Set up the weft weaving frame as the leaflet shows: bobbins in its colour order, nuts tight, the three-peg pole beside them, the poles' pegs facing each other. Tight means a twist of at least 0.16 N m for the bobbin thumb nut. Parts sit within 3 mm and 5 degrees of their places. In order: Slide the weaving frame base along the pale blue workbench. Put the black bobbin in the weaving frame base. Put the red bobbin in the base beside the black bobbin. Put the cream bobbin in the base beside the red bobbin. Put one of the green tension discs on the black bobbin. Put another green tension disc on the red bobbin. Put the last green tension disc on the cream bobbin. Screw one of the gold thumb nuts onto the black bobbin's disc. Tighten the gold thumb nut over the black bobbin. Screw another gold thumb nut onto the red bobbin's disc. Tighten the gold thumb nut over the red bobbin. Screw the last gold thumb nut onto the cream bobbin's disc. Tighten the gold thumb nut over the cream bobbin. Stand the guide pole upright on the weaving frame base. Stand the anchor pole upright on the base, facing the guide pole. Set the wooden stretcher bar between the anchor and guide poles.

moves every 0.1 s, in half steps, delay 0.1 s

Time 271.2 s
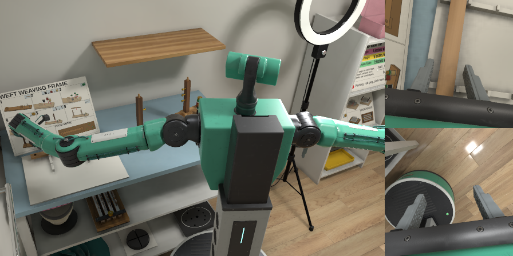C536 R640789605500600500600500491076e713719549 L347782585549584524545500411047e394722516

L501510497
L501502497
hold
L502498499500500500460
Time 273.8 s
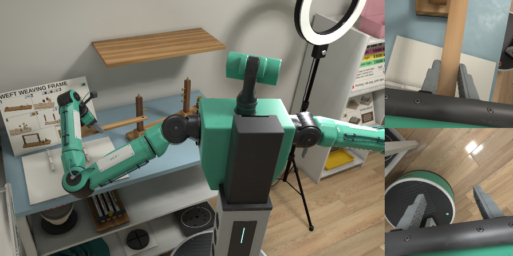C536 R640790604500600500600500491076e713719549 L405747583547585524553494415027e405737490

L601436545500496496500e471466542
L596440554501494497500e468456549
L594442562504494498500e465442557
L591442570504494500500
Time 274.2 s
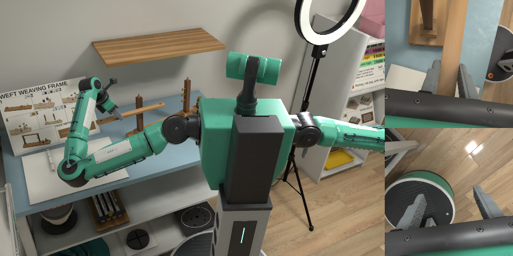C536 R640789604500600500600500491076e713719549 L429732593547585525557493418027e399729498

L589446575505492502500
L588446578507492501500
L586448574507494501500
L576452566507494501500
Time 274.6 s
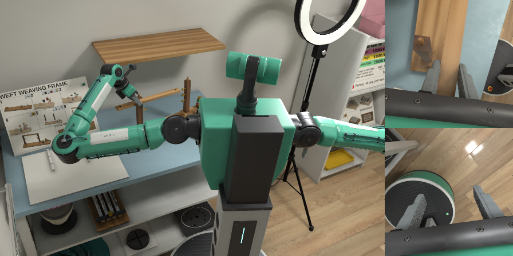C536 R640790605500600500600500491076e713719549 L445723607544585529561496421027e392712513

L562460555505494502500
L543470539
L525482524
L511490510504498498500
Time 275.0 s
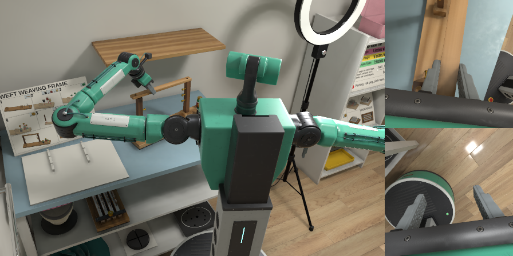C536 R640790605500600500600500491076e713719549 L460714619541585534564500423027e391694526

hold
hold
hold
hold
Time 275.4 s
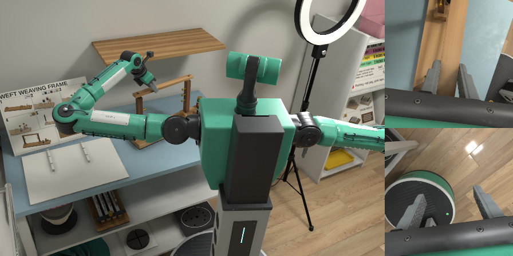C536 R640789604500600500600500491076e713719549 L462713622541584535565500424027e391693528

hold
L499498498
L497498499
hold
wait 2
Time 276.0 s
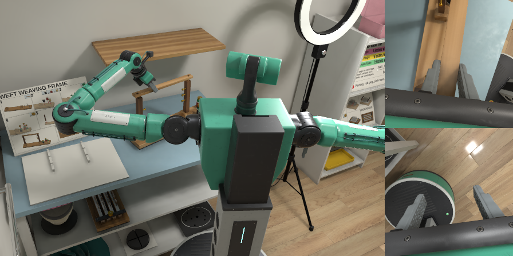C536 R640789605500600500600500491076e713719549 L462713622541584535565500424027e391693528

L500498504
L501498515
L499498531
L498500543
L498504547500500500500
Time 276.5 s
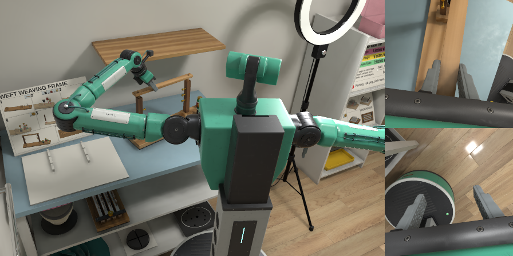C536 R640789604500600500600500491076e713719549 L462713626541584535564500424027e391690530

L498508543e506478535
L499512529
L499514516
L498510505
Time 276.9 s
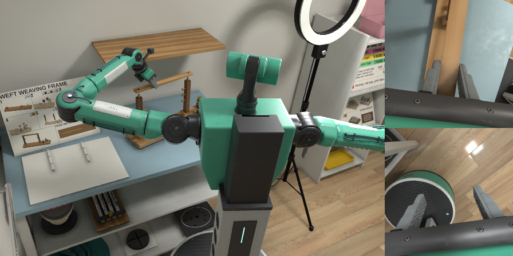C536 R640790605500600500600500491076e713719549 L461715634541584534564500423027e392685537

L499508498
hold
hold
hold
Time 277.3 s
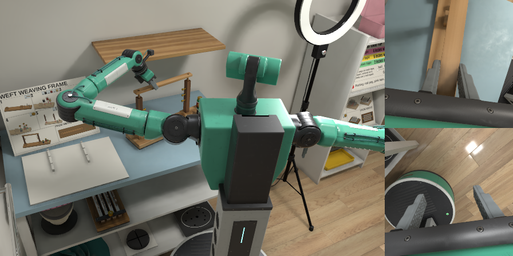C536 R640789604500600500600500491076e713719549 L461717636541584535564500423027e392685537

hold
L501502497
L501506497
L499508498
L500508500
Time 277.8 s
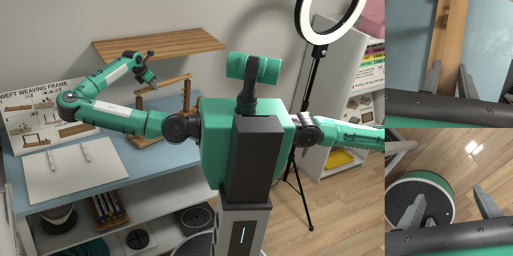C536 R640789605500600500600500491076e713719549 L461718635541584535564500423027e392685537

L502510499
L501510497
L498508496
L499508498500500500500
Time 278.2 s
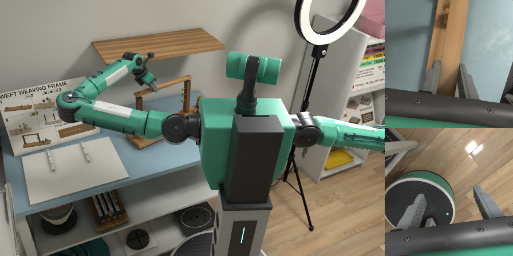C536 R640790605500600500600500491076e713719549 L461721636541584535564500424027e392686537

L501510497
L501510497
L501510497
L501508497
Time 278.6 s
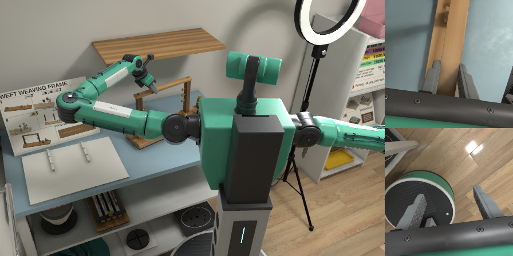C536 R640790605500600500600500491076e713719549 L461723636541584535564500424027e392686536

L501508497
L501508497
L499498498
hold
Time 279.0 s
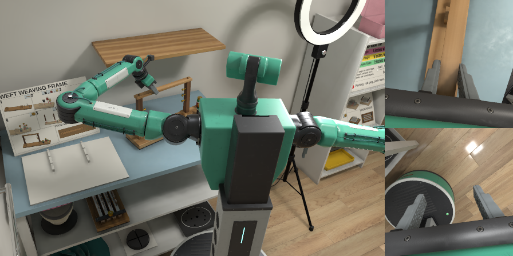C536 R640790604500600500600500491076e713719549 L461724636541584535565500424027e392687536

hold
hold
hold
hold
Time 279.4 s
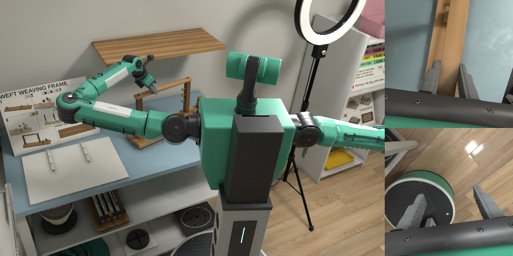C536 R640789605500600500600500491076e713719549 L461724636541584535564500424027e392687536

L501498497498500501521
hold
hold
hold
hold
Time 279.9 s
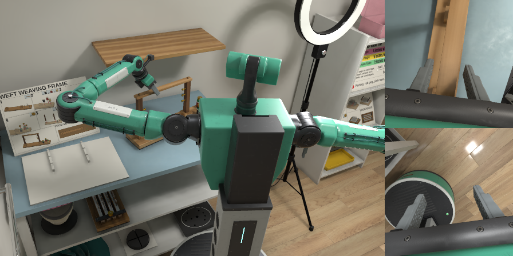C536 R640789605500600500600500491076e713719549 L461724636541584534564500424048e392686537

hold
L501492497
L501482497
L504464494
L507448488
L515432480
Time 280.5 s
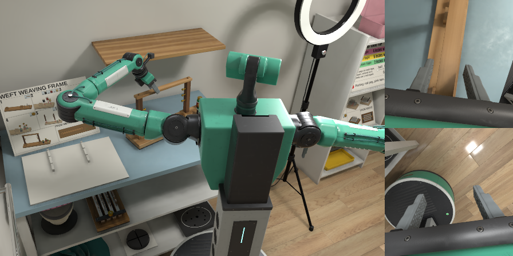C536 R640789605500600500600500491076e713719549 L461720635541584534565500424048e392685537

L521422474
L524426471
L522438472
L517456479
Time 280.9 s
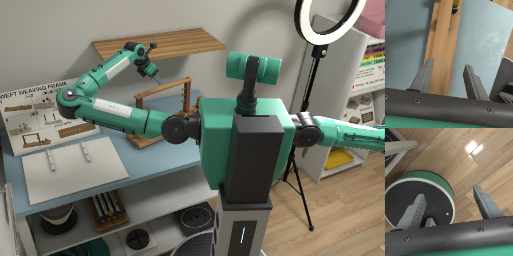C536 R640789604500600500600500491076e713719549 L465705631541584535565500424048e393681536

L511472486
L506486493
hold
hold
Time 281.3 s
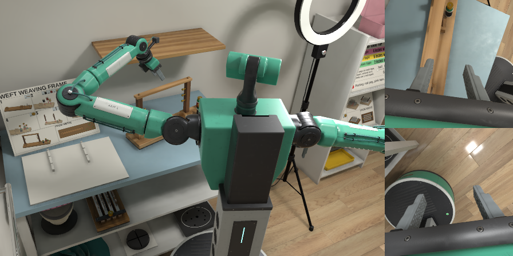C536 R640790605500600500600500491076e713719549 L468699628541585534565500424048e394679536

hold
hold
hold
hold
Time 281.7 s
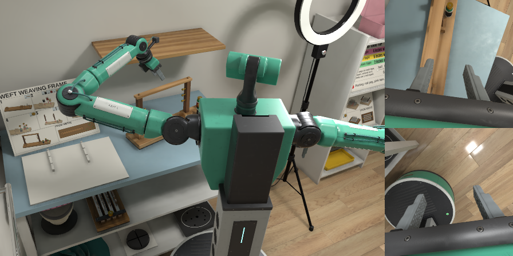C536 R640789605500600500600500491076e713719549 L468699628541585534565500424048e394679536

hold
hold
hold
